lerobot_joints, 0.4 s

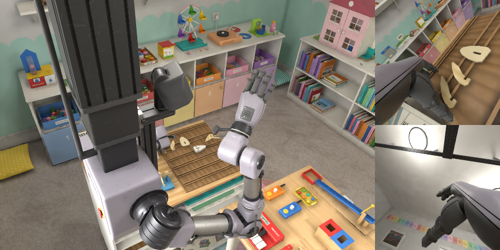R joints 57 6 132 -152 57 -170, 461 -76 855, 87 49 4, -2 -3 100, 96, tips 15 -12 123, 26 105 124, 5 106 125, -16 106 122, -40 102 103. L joints 5 30 68 -5 -58 69, 440 612 52, 0 1 -100, -42 -91 -1, 71, tips 15 12 123, 26 -104 125, 5 -44 74, -11 -40 66, -27 -38 59. Torso joints 579. Base. Camera -152 -683 1388, 39 66 -64, 87 -50 2
{"right_j1.pos": 57.3, "right_j2.pos": 5.8, "right_j3.pos": 131.8, "right_j4.pos": -151.8, "right_j5.pos": 57.3, "right_j6.pos": -169.9, "right_grip.pos": 100, "right_thumb_x.pos": 15.0, "right_thumb_y.pos": -12.1, "right_thumb_z.pos": 123.1, "right_index_x.pos": 25.9, "right_index_y.pos": 105.5, "right_index_z.pos": 124.4, "right_middle_x.pos": 5.0, "right_middle_y.pos": 106.4, "right_middle_z.pos": 125.3, "right_ring_x.pos": -16.1, "right_ring_y.pos": 106.2, "right_ring_z.pos": 121.7, "right_little_x.pos": -39.7, "right_little_y.pos": 102.0, "right_little_z.pos": 103.2, "left_j1.pos": 5.4, "left_j2.pos": 30.4, "left_j3.pos": 67.9, "left_j4.pos": -4.5, "left_j5.pos": -57.6, "left_j6.pos": 68.7, "left_grip.pos": 74, "left_thumb_x.pos": 14.9, "left_thumb_y.pos": 12.3, "left_thumb_z.pos": 123.0, "left_index_x.pos": 25.8, "left_index_y.pos": -104.0, "left_index_z.pos": 124.9, "left_middle_x.pos": 5.0, "left_middle_y.pos": -43.9, "left_middle_z.pos": 74.3, "left_ring_x.pos": -11.3, "left_ring_y.pos": -40.0, "left_ring_z.pos": 66.1, "left_little_x.pos": -27.1, "left_little_y.pos": -37.8, "left_little_z.pos": 59.2, "t1.pos": 579.1, "forward.pos": 0.0, "left.pos": 0.0, "turn_left.pos": 0.0}

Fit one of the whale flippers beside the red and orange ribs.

{"right_j1.pos": 57.3, "right_j2.pos": 5.9, "right_j3.pos": 131.8, "right_j4.pos": -151.8, "right_j5.pos": 57.3, "right_j6.pos": -169.8, "right_grip.pos": 100, "right_thumb_x.pos": 15.0, "right_thumb_y.pos": -12.0, "right_thumb_z.pos": 123.1, "right_index_x.pos": 25.9, "right_index_y.pos": 105.4, "right_index_z.pos": 124.4, "right_middle_x.pos": 5.0, "right_middle_y.pos": 106.3, "right_middle_z.pos": 125.3, "right_ring_x.pos": -16.1, "right_ring_y.pos": 106.2, "right_ring_z.pos": 121.8, "right_little_x.pos": -39.7, "right_little_y.pos": 102.0, "right_little_z.pos": 103.2, "left_j1.pos": 5.7, "left_j2.pos": 29.8, "left_j3.pos": 66.3, "left_j4.pos": -5.4, "left_j5.pos": -56.2, "left_j6.pos": 69.0, "left_grip.pos": 74, "left_thumb_x.pos": 15.0, "left_thumb_y.pos": 12.0, "left_thumb_z.pos": 122.9, "left_index_x.pos": 26.1, "left_index_y.pos": -105.0, "left_index_z.pos": 124.6, "left_middle_x.pos": 5.0, "left_middle_y.pos": -43.9, "left_middle_z.pos": 74.4, "left_ring_x.pos": -11.5, "left_ring_y.pos": -40.5, "left_ring_z.pos": 65.9, "left_little_x.pos": -27.2, "left_little_y.pos": -38.1, "left_little_z.pos": 58.7, "t1.pos": 579.1, "forward.pos": 0.1, "left.pos": 0.1, "turn_left.pos": 0.0}
